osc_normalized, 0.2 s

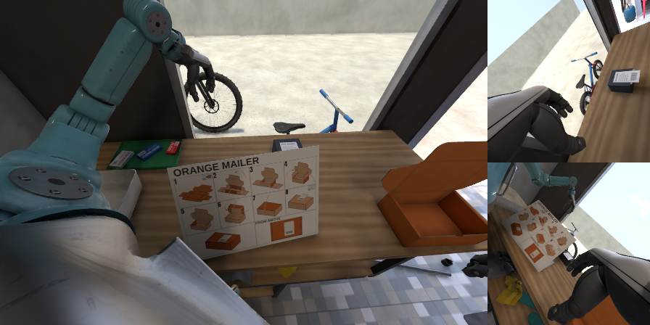R 396 -239 257, 12 27 -96, 40 87 29, 73, tips 15 3 124, 21 91 125, 4 91 126. L 468 481 354, 1 0 -100, -98 -17 -1, 52, tips 15 -14 124, 22 -80 125, 4 -80 125. Base. Head 38 46. Camera 116 51 609, 55 42 -72, 61 -79 0

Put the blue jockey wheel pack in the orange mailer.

[0.000, 0.000, 0.000, 0.000, 0.000, 0.000, -0.53, 0.000, 0.000, 0.000, 0.000, 0.000, 0.000, 0.000, 0.000, 0.000, 0.000, 0.000, 0.000, 0.000, 0.000, 0.000, -0.08, 0.000, 0.000, 0.000, 0.000, 0.000, 0.000, 0.000, 0.000, 0.000, -0.018, 0.069, -0.017, 0.000, 0.000]
